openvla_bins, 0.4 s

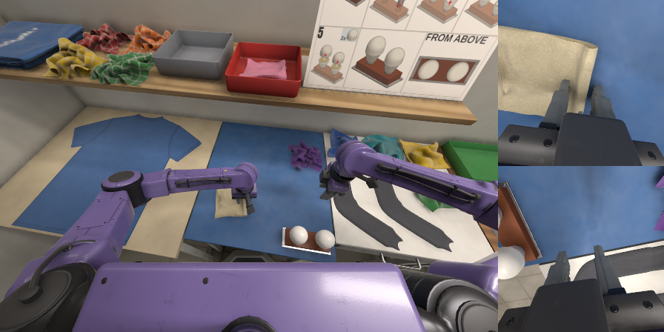R 275 91 604, 0 54 84, 20 -83 53, 36. L -23 147 716, -4 54 84, 100 -4 8, 32. Base. Head 0 57. Camera 695, 0 -54 -84

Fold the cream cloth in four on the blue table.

128 128 128 128 128 128 98 124 129 127 128 128 128 69 128 128 128 128 128
